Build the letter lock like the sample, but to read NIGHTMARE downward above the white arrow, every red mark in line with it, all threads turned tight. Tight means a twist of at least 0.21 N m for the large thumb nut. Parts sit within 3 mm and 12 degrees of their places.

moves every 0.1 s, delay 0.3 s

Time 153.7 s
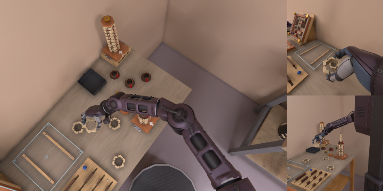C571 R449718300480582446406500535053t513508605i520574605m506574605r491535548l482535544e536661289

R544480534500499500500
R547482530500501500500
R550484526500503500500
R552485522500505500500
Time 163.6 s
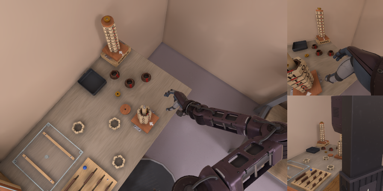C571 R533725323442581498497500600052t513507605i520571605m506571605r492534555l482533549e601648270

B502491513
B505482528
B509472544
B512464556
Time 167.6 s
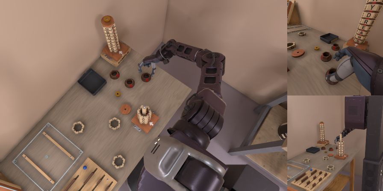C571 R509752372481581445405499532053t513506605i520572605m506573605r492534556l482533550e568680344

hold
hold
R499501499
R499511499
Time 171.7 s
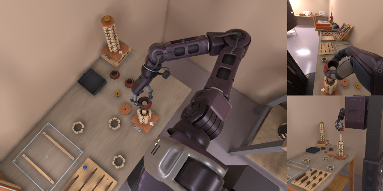C571 R506692312522582447408500462035t513516605i520563606m505563605r491535547l482535543e582649350

R499507499
R499515499499500500500
R499518499498499500500
R499516499
R499513499t500518496i500490498r500501500
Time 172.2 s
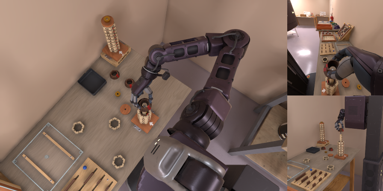C571 R506694311522582447408500462035t513516605i520563606m505563605r491535547l482535543e581651350

R499512499
hold
R499503499
hold
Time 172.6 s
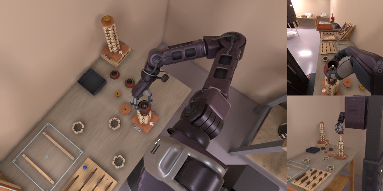C571 R505699311523581445408499461035t513516605i520563606m505563605r491535547l482535543e581653350

hold
Rt502519496
R500508499
R500524499
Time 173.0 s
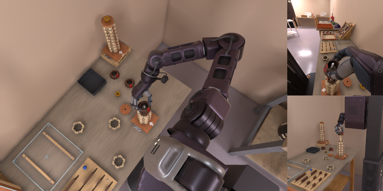C571 R505701311523581446408499461035t512516604i520563606m505563605r492536547l482535543e580654350

R500534499
R499534499
R499527499
R499522499t503519496
R500515499
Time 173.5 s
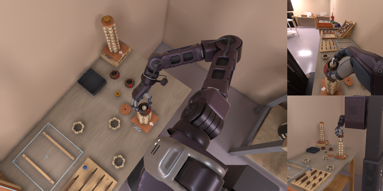C571 R505711311523581445408499461035t512516605i520563606m505563605r492536547l482535543e579659349

hold
hold
hold
hold
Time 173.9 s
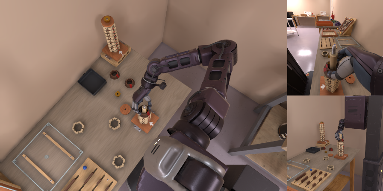C571 R505719311523581445408499461035t513516605i520563606m505563605r492536547l482535543e578663349

hold
Rt501510498i499495499m500495499
Rt500499500i500499500m500499500
Rt500498500i500502500m500502500
R499500499t500496500i500504500m500504500
Rt500494500i500507500m500507500r500500501l500500501
Rm500505500r500500503l501498502
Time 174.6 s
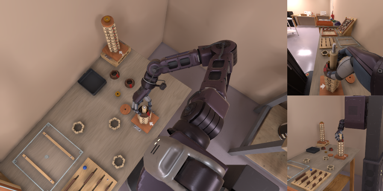C571 R505719311523581446408499461037t512514605i520564606m505564606r492536547l482535543e578663349

Rt500497500i500503500r500499503l500499504
Rr500498505l500499503
R496495506r500499503
R490487517500499500500r500501503l500500501
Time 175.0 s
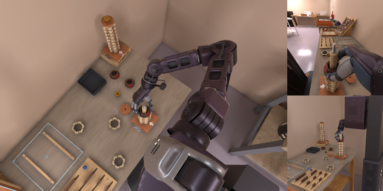C571 R505719311523581446408499461049t512508605i520570606m505570606r492536549l482533544e578663349

R480489522500495500500r500500502l500500501
R469503516501488500500l500500501
R461519504501483499500t500489500i500511500m500511500l500500501
R459530494501481500500r500500501l501500501e438535499
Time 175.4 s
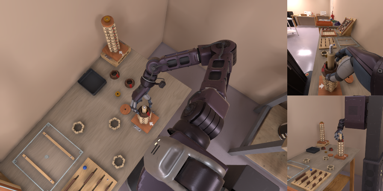C571 R503716316523581446408499460050t512508605i520571606m505570606r492535553l482533547e575664350

R460535487501480500500l501500501e435524498
R462538483501480501500r500499501l500500501e433514497
R463539481501481501500l500500501e432509493
R464540480501482501500l500500501e433506488
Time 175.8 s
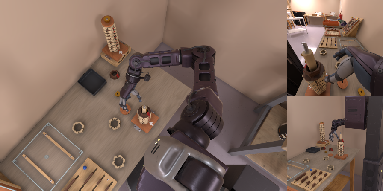C571 R489723317535581452419500441069t512499605i520580606m505580606r492534555l482533548e553677350

R466540479501483501500e434505481
R469539480501485501500e436505475
R475536484502489501500e446505472
R483532490502493501500e461508473
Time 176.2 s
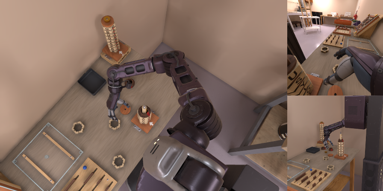C571 R475739310545581463438499422072t512497605i520581606m505581606r492533555l482533549e525680345

R492524494501496501500
R498512497501498500500
hold
hold
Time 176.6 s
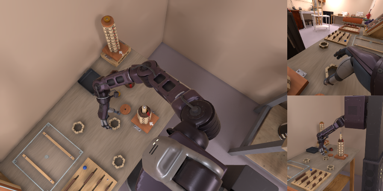C571 R466753306550582471450500414072t512497605i520581606m505581606r492533555l482533550e509683335

R500500499
hold
R500502499
R500510498
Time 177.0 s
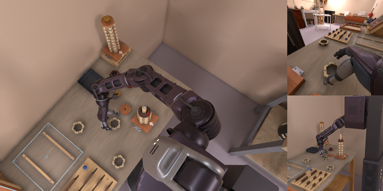C571 R466755305550582472451500413072t512497605i520581606m505581606r492533555l482533550e508683334

R500519498500501500500t500504500i500496500m500496500
R499520498
R499515498t500504500m500496500
R500507499m500499500
